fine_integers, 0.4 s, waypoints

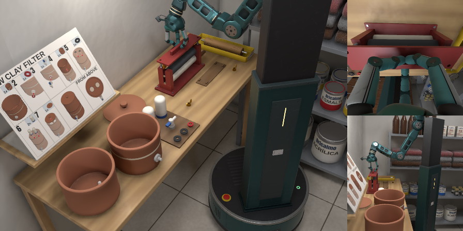R 309 360 967, -2 -9 -100, 33 -94 8, 8, tips 0 -8 146, 7 4 147, -18 10 152. Base. Camera -1302 530 2021, 73 -6 -68, -13 -99 -6
30949,36036,96652,30137,5170,-495,803,0,-776,14644,748,432,14703,-1779,1027,15239,0,0,0

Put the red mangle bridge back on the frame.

30927,35994,95860,30174,5193,-524,0,0,222,14049,-934,-500,13365,1155,-693,13139,31,-1,-1
